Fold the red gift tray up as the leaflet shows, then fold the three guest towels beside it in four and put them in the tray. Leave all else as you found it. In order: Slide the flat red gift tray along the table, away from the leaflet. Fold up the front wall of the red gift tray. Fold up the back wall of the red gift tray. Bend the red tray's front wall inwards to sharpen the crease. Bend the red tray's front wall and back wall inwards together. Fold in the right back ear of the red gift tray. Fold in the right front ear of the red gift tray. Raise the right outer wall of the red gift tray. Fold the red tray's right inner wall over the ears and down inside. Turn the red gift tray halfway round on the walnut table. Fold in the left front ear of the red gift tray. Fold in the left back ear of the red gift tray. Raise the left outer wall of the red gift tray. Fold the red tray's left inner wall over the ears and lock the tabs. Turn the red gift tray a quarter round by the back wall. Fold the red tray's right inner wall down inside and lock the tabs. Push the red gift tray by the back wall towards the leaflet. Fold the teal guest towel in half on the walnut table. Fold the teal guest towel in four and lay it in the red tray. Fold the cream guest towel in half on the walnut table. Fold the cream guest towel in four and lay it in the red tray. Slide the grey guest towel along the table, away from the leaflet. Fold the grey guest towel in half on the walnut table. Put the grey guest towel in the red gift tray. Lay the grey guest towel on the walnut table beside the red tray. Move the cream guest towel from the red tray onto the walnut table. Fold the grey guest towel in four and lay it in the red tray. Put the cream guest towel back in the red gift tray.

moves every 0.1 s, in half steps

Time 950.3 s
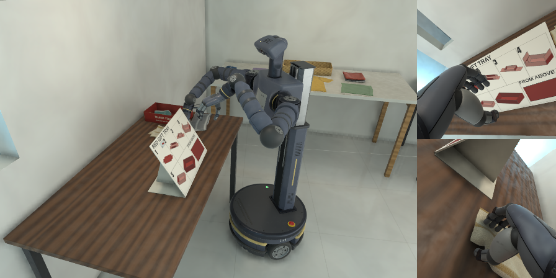C531 R455732653490600500466496406054t515514625i521583625m504583625r488580622l472583609e507661740 L494660562486599500599514502052t515487624i521420625m504420625r487420622l472418610e557652497

R500466503m500498500e501484501
R500458506i500498500e504480504
R498454507
R498454510i500499500
R497452514
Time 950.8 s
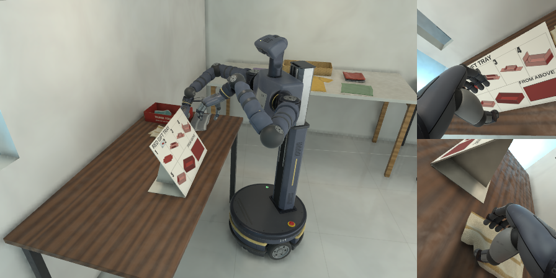C531 R454721655490600500466496406052t515513625i521581625m504581625r488580622l472583609e509657742 L494660562486599500599514502052t515487624i521420625m504420625r487420622l472418610e557651497

R498450515501500499500
R497448517
R496446520501500499500
R495448524503500497500
R495446527
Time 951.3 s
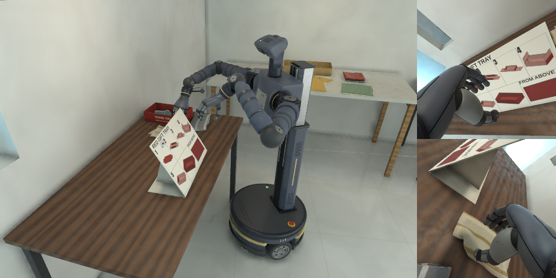C531 R453707660491600501466498406052t515513625i521580625m504581625r488580622l472583609e512653745 L494660562486599500599514502052t515487624i521420625m504420625r487420622l472418610e557651497

R493444531503500500500
R492446532503500500500
R494466520
hold
hold
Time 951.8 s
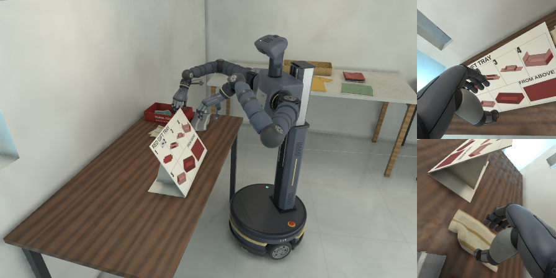C531 R452698665491600503466500406052t515513625i521580625m504581625r488580622l472583609e515651747 L494660562486599500599514502052t515487624i521420625m504420625r487420622l472418610e557651497

hold
hold
hold
R517510525499498499500t500498500i500501500m500501500r500502500l500501500
R536522548497494497500t500497500i500503500m500503500r500503500l500503500
R543526558496492496500r500503500
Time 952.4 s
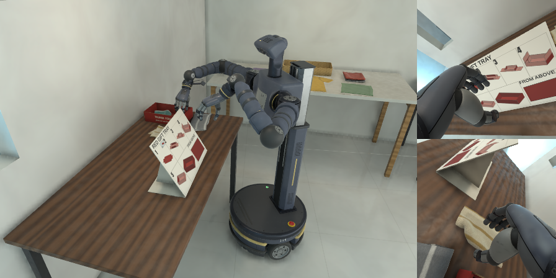C531 R457701672493600501469499405056t515512625i521582625m504583625r488583622l472585609e519652750 L494660562486599500599514502052t515487624i521420625m504420625r487420622l472418610e557651497

R539526557496492496500t500497500i500503500m500503500r500503500l501503500
R536528551497492497500i500502500
R534528548497492497500t500497500i500503500m500502500r500503500l500502500
R532526546497492497500l500501500
R531528545497494497500t500498500i500502500m500502500r500502500l500501500
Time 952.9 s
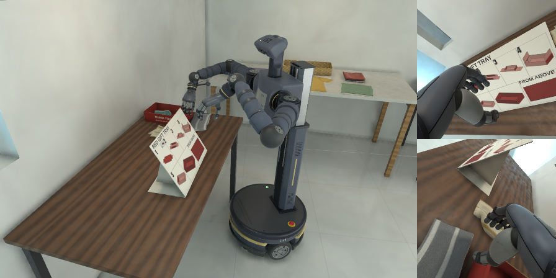C531 R466708685495600498476497403062t515508625i521586625m504585625r488586622l472589609e533655757 L494660562486599500599514502052t515487624i521420625m504420625r487420622l472418610e557651497

R531528545497494497500l500501500
R528530545497494497500t500498500i500502500m500502500r500502500l500501500
R527530543499494499500l500501500
R528530542500494497500t500498500i500502500m500502500r500502500l500501500
R527530538500496497500e529504508
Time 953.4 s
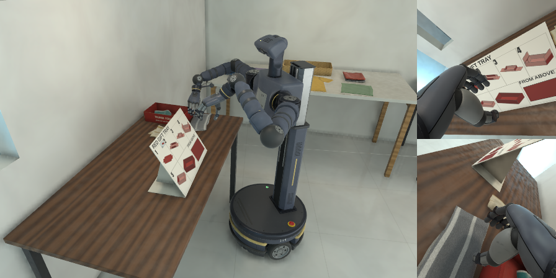C531 R474716697498600496481496402067t515506625i521588625m504588625r488589622l472590609e543655761 L494660562486599500599514502052t515487624i521420625m504420625r487420622l472418610e557651497

R524530535499496499500t500498500i500501500m500502500r500502500l500502499e524506505
R517528528499494499500i500501500r500501500e515504502
R512528522499494499500e506502500
R508528514l500500501e501500499
R505526509501498499500e497500497
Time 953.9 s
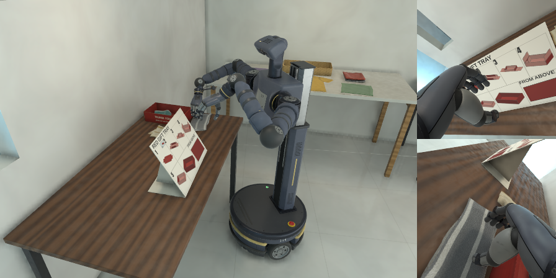C531 R478724703499600495485495401070t515504625i521589625m504589625r488590622l472592608e547656762 L494660562486599500599514502052t515487624i521420625m504420625r487420622l472418610e557652497

R504524504e494502497
R503526503500500500500e494502497
R503524503l500502499e494502497
R500522503e494502497
R501520501
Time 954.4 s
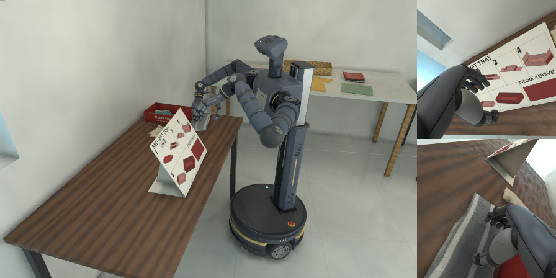C531 R478730704499600495485495401070t515504625i521589625m504589625r488590622l473589609e546656762 L494660562486599500599514502052t515487624i521420625m504420625r487420622l472418610e557652497

R500516500
R500514500l499503499
R500514500
R500512500
R500510500
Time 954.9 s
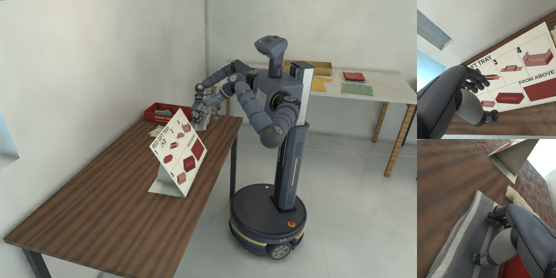C531 R478734704499600495485495401070t515504625i521589625m504589625r488590622l473589609e544656761 L494660562486599500599514502052t515487624i521420625m504420625r487420622l472418610e557652497

R500508500
R501508501
R501508501t501500499
hold
Rt501500500m501500500
hold
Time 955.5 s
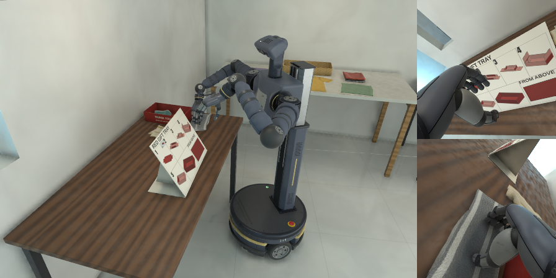C531 R478734704499600496485496401070t514504624i521589625m504590625r488590622l473589609e544656761 L494660562486599500599514502052t515487624i521420625m504420625r487420622l472418610e557652497

Rt501503501i500499500r500497500l500499500
R500508500500500500500t501508500i500496500m500498500r500494500l500496500
R500510500501500499500t501516500i500492500m500496500l500497500
Rt502526498i500488500m500494500l499500499
Rt502532495i499485499m500491499r500497500l499501498
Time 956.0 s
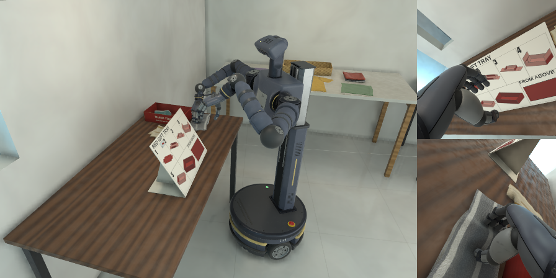C531 R478734704499600497485497401049t515519624i521581625m504585625r488584622l474582611e544656761 L494660562486599500599514502052t515487624i521420625m504420625r487420622l472418610e557652497

Rt502529494i499485498m500490499r500494500l499498498
Rt501517496i500487498m500490499r500491500l499493498
Rt500503500i500491499m500492500r500490500l499491499
Rt500495502i500494500r500491500l500492500
Rt499493503i500497501m500497501r500493500l500494500
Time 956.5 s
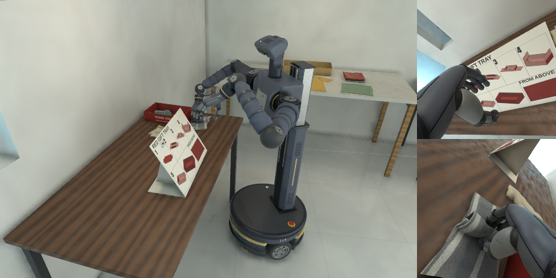C531 R478734703499600496485496401021t516536621i521570625m504573624r488571622l472573609e544656761 L494660562486599500599514502052t515487624i521420625m504420625r487420622l472418610e557652497

Rt499494503
Rt499493502i500499500m500500501r500499500l500500501
R501506504t499488502i500503500m500502500r500504500l500505500
Rt499485502i500505500m500503500r500507500l500507500
Rt500486502i500505501
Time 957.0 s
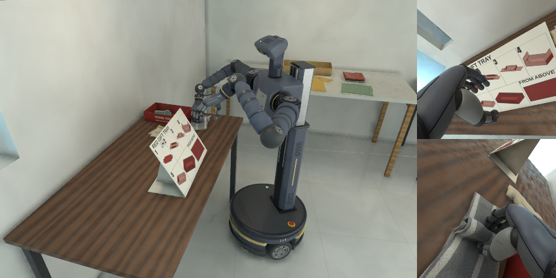C531 R478734703499600496485496401032t515526623i521572625m504574625r488574622l472576609e544656761 L494660562486599500599514502052t515487624i521420625m504420625r487420622l472418610e557652497

Rt500487502i500505501m500502501
Rt500488501m500502501
Rt500489501i501503500
Rt500496501i501499500m500498501r500497500l500497500
Rt501507500i500495499m500499500r500493500l500494500
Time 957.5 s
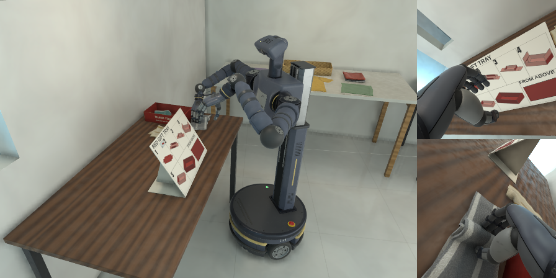C531 R478734703499600496485496401041t515519624i521575626m504575626r488574622l472576609e544656761 L494660562486599500599514502052t515487624i521420625m504420625r487420622l472418610e557652497

Rt502518497i499490498m500496499
Rt503527493i499486497m500494498
Rt502522494m500494499r500498500l500497500
Rt501508498i500494499r500497500l500496500
Rt500498501i500497500r500496500l500496500
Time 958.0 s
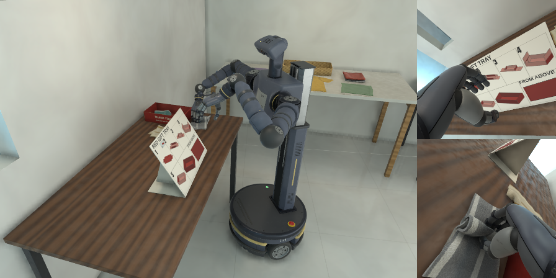C531 R478734703499600496485496401014t516539621i521566624m504569624r488568622l472569609e544656761 L494660562486599500599514502052t515487624i521420625m504420625r487420622l472418610e557652497

Rt499495502i500498500r500496500l500496500
Rt499494503i500499501m500499501
Rt499494503i500500501m500500501
Rr500498500l500498500
Rm500499500r500497500l500498500
Ri500499500l500498500
Rt500495501i501500500r500499499l501500500
R500506503t499494501m500499500r500503499l500504500
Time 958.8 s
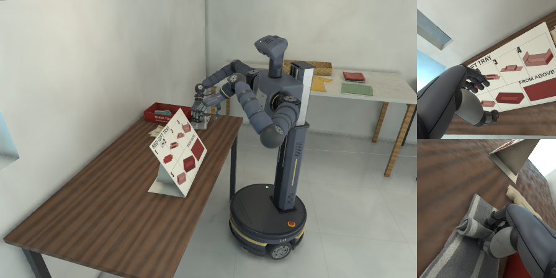C531 R478734703499600496485496401017t516534623i521565625m504568625r488563622l472564609e544656761 L494660562486599500599514502052t515487624i521420625m504420625r487420622l472418610e557652497

Rt499493502m500497501
R501504501i500501501m500501501r500502500l500502500
Rt500501500i500499500m499500500r500497500l500497500
Rt501507498i500496499m500498499r500496500l500495500
Rt501508498i500495499r500496500
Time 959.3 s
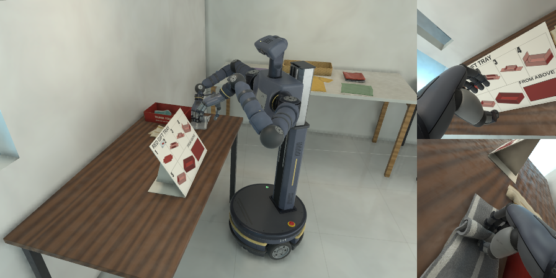C531 R478734703499600496485496401018t515532623i521564625m504567625r487563621l472565609e544656761 L494660562486599500599514502052t515487624i521420625m504420625r487420622l472418610e557652497

R500504503
hold
R501502501t500505499
Rr500499500
Rt500505499i499496499m500498500l500499500
hold
R500500500t500505499r500499500
R500496500t500506499i500495499
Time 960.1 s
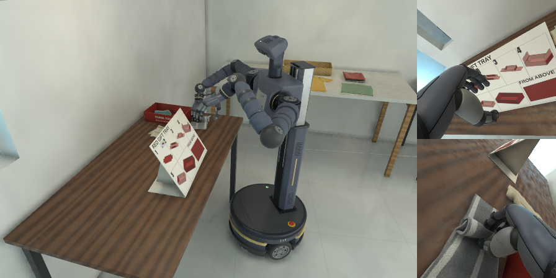C531 R478734703499600496485496401013t515536623i521563625m504565625r487561622l472562609e544656761 L494660562486599500599514502052t515487624i521420625m504420625r487420622l472418610e557652497

R500492500m500498499r500498500l500499500
R501486501
R501480501t501506498i500495499m500497500r500498500l500498500
R500476500m500498500
R499470499
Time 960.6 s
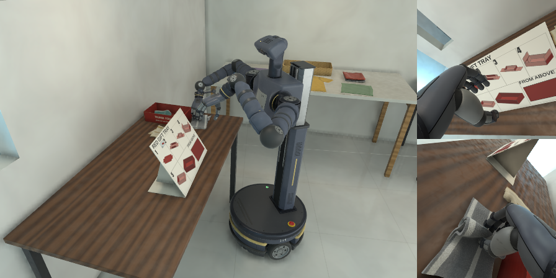C531 R478729704499600496485496401010t516537623i521561625m504563625r487559622l472560609e546656762 L494660562486599500599514502052t515487624i521420625m504420625r487420622l472418610e557652497

R500466500t500506498m500498499r500499500
R500458500
R500450500r500499500
R500438500500508500500m500499500
R500428500500516500500e527504505 Le499500499
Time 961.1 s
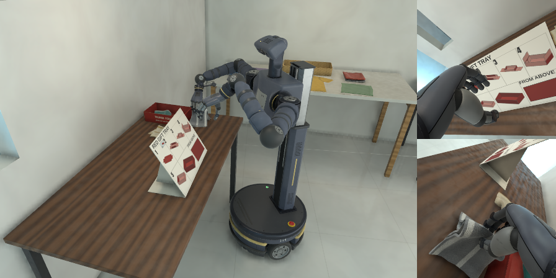C531 R478715704499600497481496402010t515537623i521561625m504563625r487558622l472560609e549655762 L494660562486599500599514502052t515487624i521420625m504420625r487420622l472418610e557652497

R500432500500522500500
R500442500500526500500i500495499
R500452500499530499500
R499458501499534499500
R497464503500538500500t501507498r500499500l500499500
